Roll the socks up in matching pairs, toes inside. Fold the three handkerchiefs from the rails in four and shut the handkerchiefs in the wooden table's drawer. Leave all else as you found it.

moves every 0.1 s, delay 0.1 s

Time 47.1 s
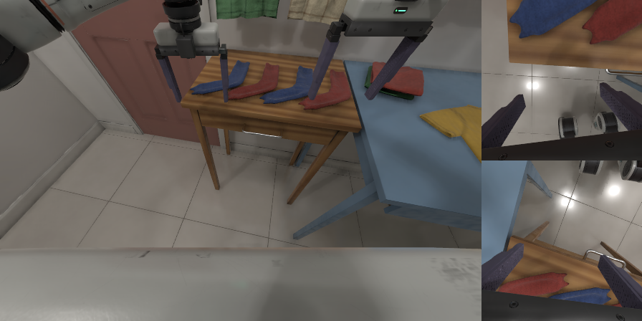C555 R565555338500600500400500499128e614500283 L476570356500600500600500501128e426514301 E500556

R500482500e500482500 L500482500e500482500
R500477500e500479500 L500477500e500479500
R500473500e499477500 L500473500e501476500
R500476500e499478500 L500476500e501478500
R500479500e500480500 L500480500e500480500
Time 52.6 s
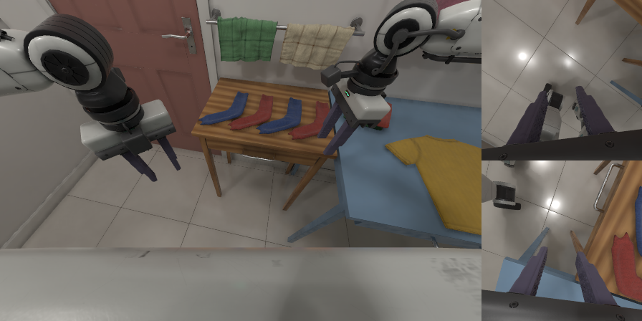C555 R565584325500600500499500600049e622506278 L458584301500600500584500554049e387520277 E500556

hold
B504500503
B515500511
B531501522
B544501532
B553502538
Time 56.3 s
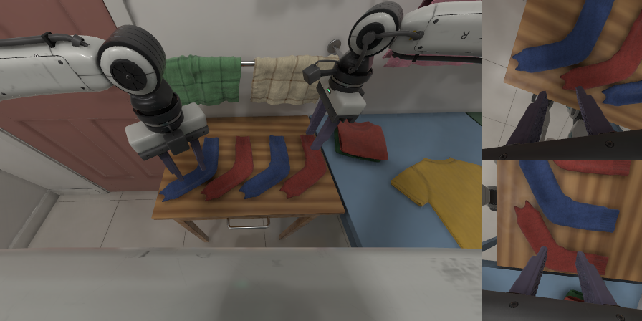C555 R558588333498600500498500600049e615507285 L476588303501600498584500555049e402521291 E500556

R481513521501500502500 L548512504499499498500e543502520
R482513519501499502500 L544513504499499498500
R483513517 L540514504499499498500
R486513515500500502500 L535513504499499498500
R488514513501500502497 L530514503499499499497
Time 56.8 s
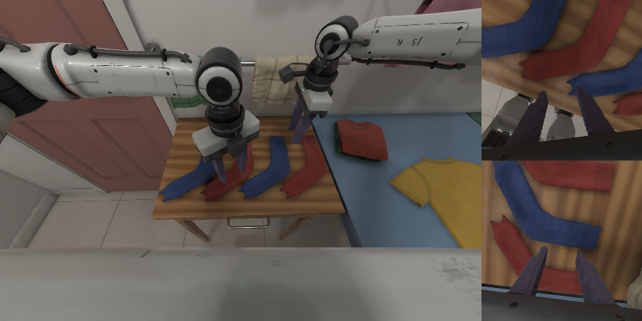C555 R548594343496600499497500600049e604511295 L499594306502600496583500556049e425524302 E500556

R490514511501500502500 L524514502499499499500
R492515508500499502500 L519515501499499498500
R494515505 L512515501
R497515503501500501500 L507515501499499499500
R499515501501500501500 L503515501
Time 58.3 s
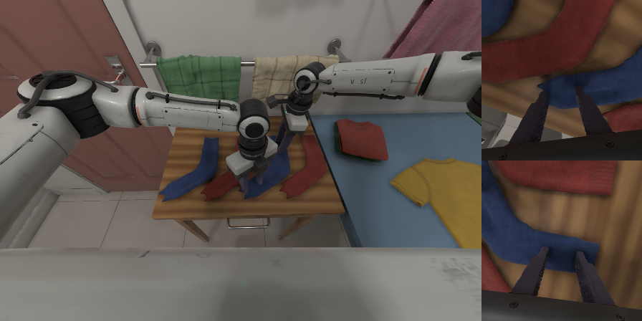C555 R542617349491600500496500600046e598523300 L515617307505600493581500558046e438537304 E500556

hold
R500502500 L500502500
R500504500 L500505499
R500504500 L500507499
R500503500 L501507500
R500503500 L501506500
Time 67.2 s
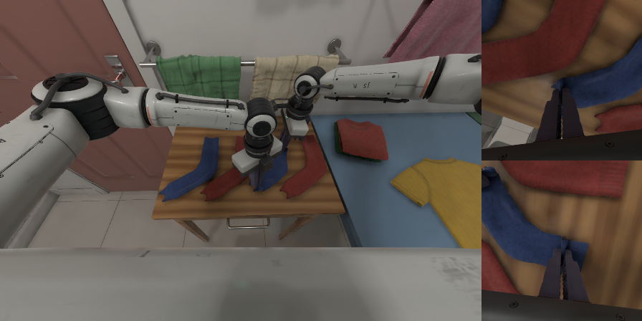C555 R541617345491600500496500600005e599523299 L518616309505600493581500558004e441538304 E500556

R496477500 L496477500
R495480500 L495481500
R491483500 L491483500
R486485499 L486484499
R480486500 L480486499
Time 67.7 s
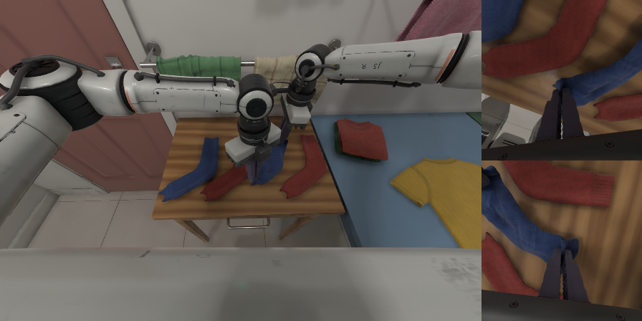C555 R538605345491600500496500600005e599518298 L514605309506600493581500558004e437533305 E500556

R477487500 L477488500e479489497
R477491500 L477491500
R480494500 L480494499
R488497499 L489497499
hold
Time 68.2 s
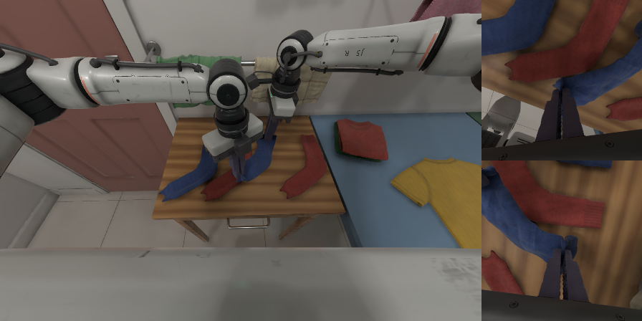C555 R527600345492600499496500600005e592515301 L503600309506600493581499558004e426528303 E500556

R501500500 L500500500
hold
hold
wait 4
R496500501 L496501501
R490500502501500500500 L491501502
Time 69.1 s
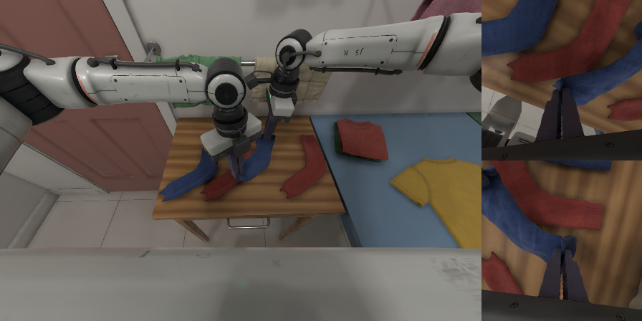C555 R527600345491600500496500600005e591515301 L503600309506600492581500558004e425528302 E500556

R484500502 L485500503
R479500503502500500500e483498505 L480500503
R475501504503500500500e480497505 L475501504
R472501504503500500500e478499505 L473502504
R471502503503500501500e479500504 L472502504500500501500
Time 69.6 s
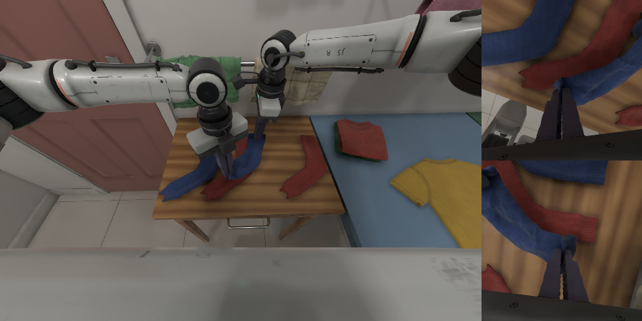C555 R517600346491600502496497600005e583515303 L494600310506600493581500558004e417529299 E500556

R472502503504500501500e478500504 L473502503
R473502503504500500500 L474502503
R474502503503500500500 L474502503
R474503503503500501500 L474503502
R475503502503500501500 L476504502
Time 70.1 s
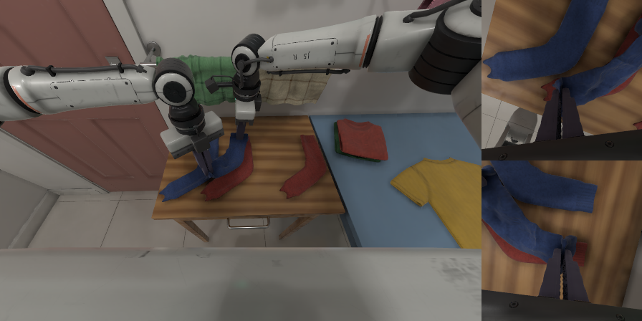C555 R502601348491599508496492600005e571515305 L479601312505600493581500558004e404529293 E500556

R475505501503500500500 L476506501
R476507501 L476508500
R476511501 L476511500
R477515500 L477514500
R480516499 L480516499
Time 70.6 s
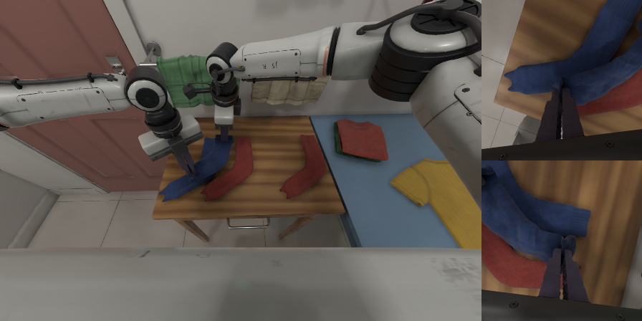C555 R489605348491599512496488599005e559519306 L466605312505600493581500558004e394531286 E500556

R483515498 L483515498
R486513497498500501500 L486513497
R489511496496500500500 L489511497e492501492
R492510495495500500500 L492510495e493500493
R493510494495500500500 L493509494
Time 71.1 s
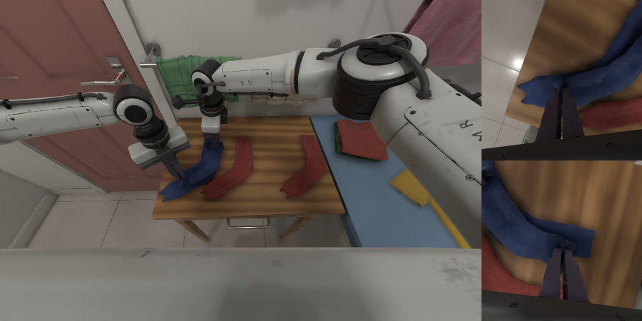C555 R480612347491599508496491600005e549526304 L457613311505600493581500558004e389533280 E500556

R494509495496500500500 L494509494
R493508494496500500500 L494508494
R495507495497500500500 L495507495
R495506496 L495506496
R496504497 L496505497
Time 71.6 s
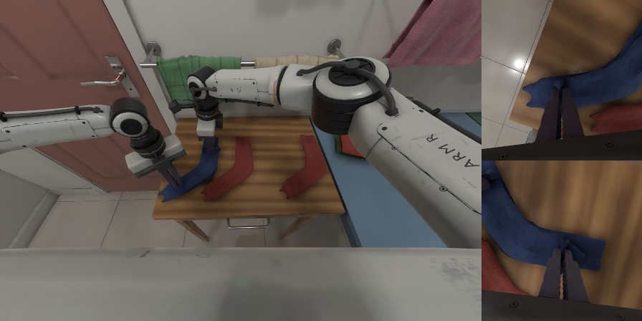C555 R476617344491600500496500600005e543532303 L454617308505600493581500558004e386535277 E500556

R497504497500500500500 L497504497
R498503498 L498503498
hold
hold
R500501500
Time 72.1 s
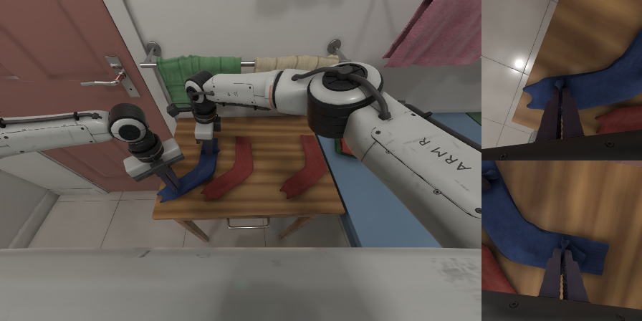C555 R475619342491600500496500600005e541533302 L452619307505600493581500558004e385536275 E500556

hold
R500500500
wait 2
R500501500499500500500 L500501500
R500502500 L500502500500500500510
L500502500500500500503
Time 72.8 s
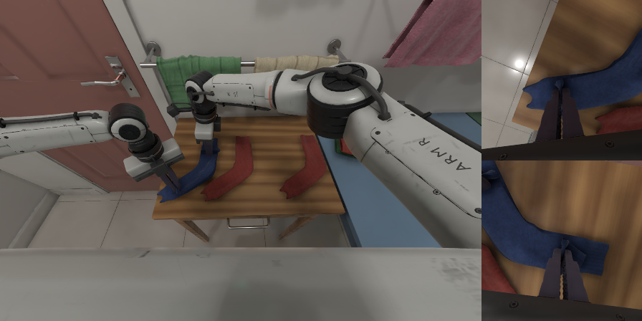C555 R475619343491600500496500600005e541533302 L452619307505600493581500558004e385536275 E500556

R500501500500500500507 L500501500501500500508
hold
hold
hold
hold
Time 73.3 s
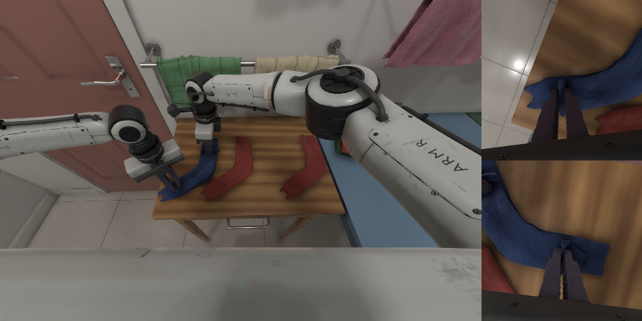C555 R475620343491600499496501600005e541533302 L452620307505600494581500558012e385536275 E500556

hold
R500501500500500500507 L500500500499500500507
R500501501 L499500499
R500501503500500500506 L498500498500500500506
R500500504 L497501498
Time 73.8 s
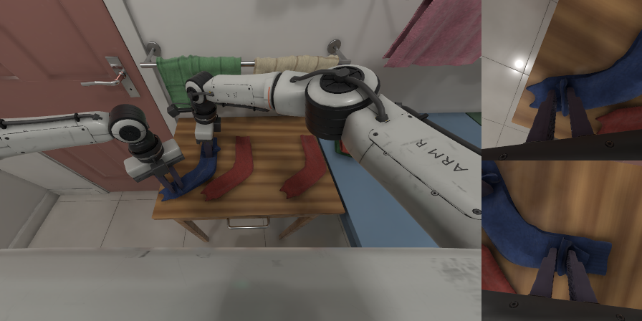C555 R475620343491600499496501600019e541533302 L452620306505600493581500558019e385536275 E500556

R499501504500500500507 L497501498500500500506
R499501504 L497500498
R500500503500500500506 L497500498500500500507
R500501503 L497500498
R500501504500500500507 L497501498500500500506
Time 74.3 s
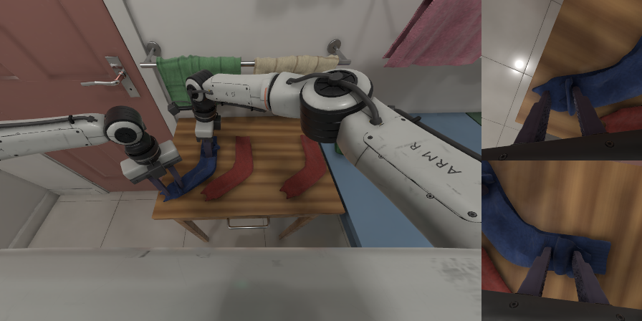C555 R475620344491600499496501600037e539534301 L450620305505600493581500558038e383536273 E500556

R500500504 L497501498
R500500503 L497500498
Re499507500
Re502511500
R500501501e501511500
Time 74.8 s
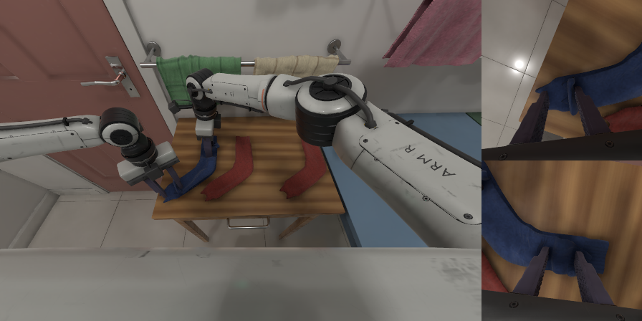C555 R475620346491600499496501600044e538536301 L449620304505600493581500558044e382536272 E500556

Re502511499
R500500501500500500506 L499501500500500500506
R500500503 L498500499
R500501503 L498500498
hold
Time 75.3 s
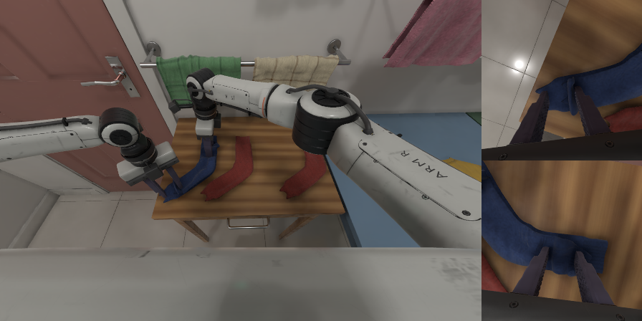C555 R475620347491600499496501600050e538540300 L449620304505600493581500558044e382536271 E500556

hold
hold
hold
hold
hold
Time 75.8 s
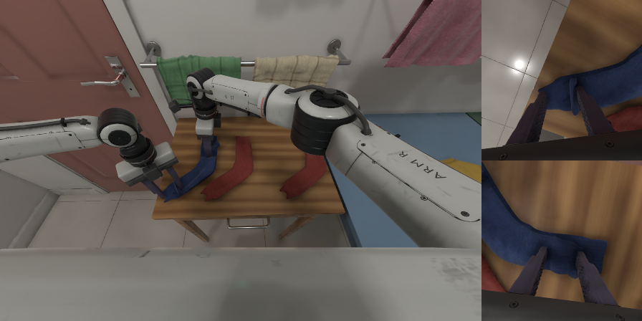C555 R475620347491600499496501600050e537540300 L448620304505600493581500558050e382536271 E500556

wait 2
R500499500 L500498500
R500497500 L500496500501500501500
R499494500 L500492501502500502500
R499492499501500500500 L501489501502500502500
R500489498 L500489500503500502500
R501487499 L500490499503500502497
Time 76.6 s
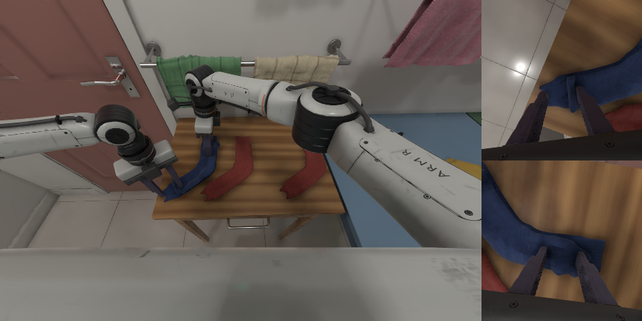C555 R474617347491600499496500600050e538539300 L448616304503600496581500558050e382534271 E500556

R502486497 L500492500502500502500
R505485496 L499495499502500502493
R515483494 L498498498
R526481490 L496499497500500500494
R537480488e551492509 L495499497
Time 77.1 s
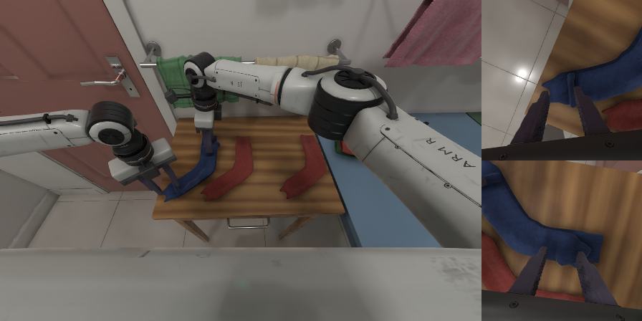C555 R478609345491600500496500600050e546534304 L448613304500600500581500558043e382533271 E500556

R543481486e553493506 L495499497500500500496
R546483486e552491502 L497500497
R546485487e550490498 L498501498
R547487488 L498502499
R548487489 L499502500
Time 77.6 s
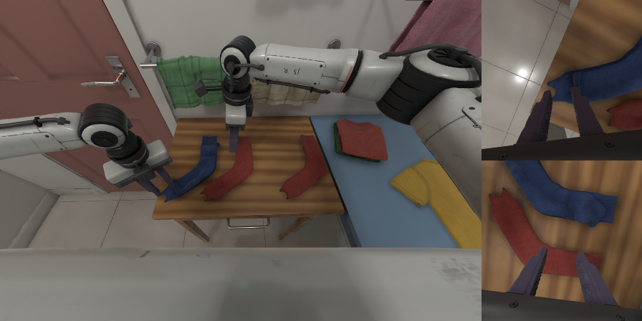C555 R500600338491600501496499600050e575529306 L446613302500600500581500558033e380533268 E500556

R551488490499500499500 L500504500
R553489491 L500506500500500500497
R553492492 L500506500
R551494493499500500497 L500505500
R547496496 L500505500
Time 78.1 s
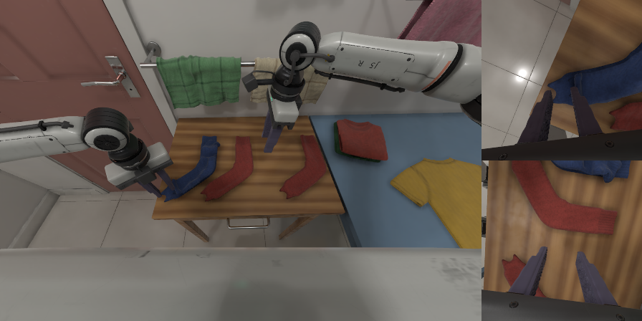C555 R528593333491600501496499600050e601526298 L446615302500600500581500558030e380534268 E500556

R544498498 L500505500
R542500499 L500505500
R540501500 L500505500
R535501501 L500504500
R528500502 L500503500
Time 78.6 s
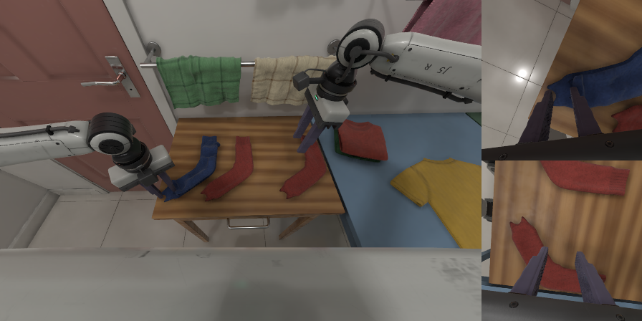C555 R552592332491600500496499600047e618527286 L446618302500600500581500558030e380535269 E500556

R520500502500500499500 L500503500
R513500501
R506500501 L499501500
hold
hold
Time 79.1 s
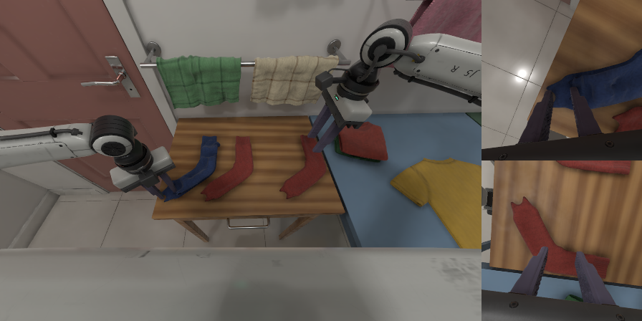C555 R562592333491600500496500600047e623527282 L446619302500600500581500558030e380535269 E500556

R500500500
hold
L500501500501500498500
L500502500503500495500
L501502499504500494500
L500501499504500494500
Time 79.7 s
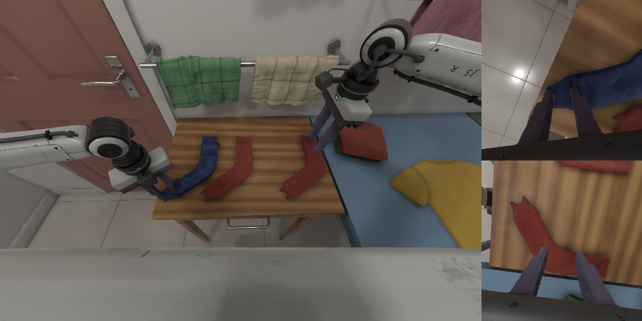C555 R562592333492600500496500600047e623527282 L445620302503600502581496558030e379535266 E500556

L500501500504500495500
L500501500504500495500
hold
hold
hold
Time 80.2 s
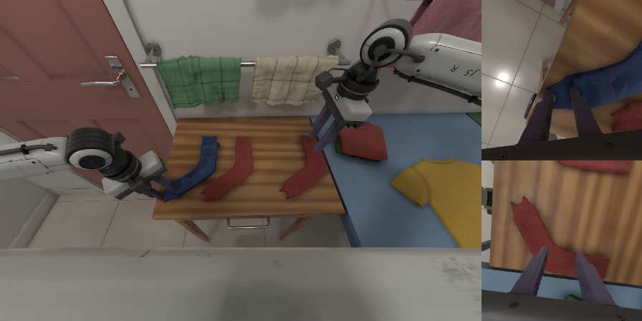C555 R562592333492600500496500600047e623527282 L445620302512599509580485558030e375535258 E500556

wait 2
L500502500
L501504500
L501505500
L501505500500500499500
hold
L500504500
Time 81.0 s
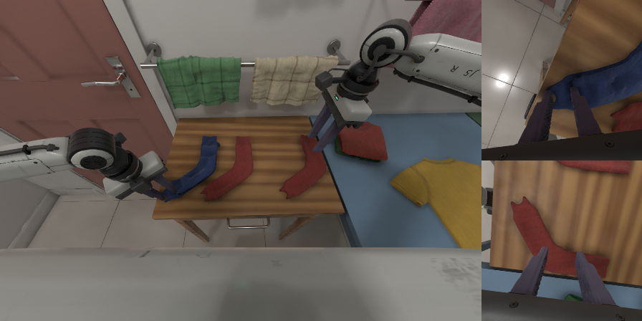C555 R562592333492600500496500600047e623527282 L445620302512599509580485558031e375536259 E500556

L500503500
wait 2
L501503500500500499495
hold
L502503501500500500490
L503503502
L503502502500500499485
L502502501
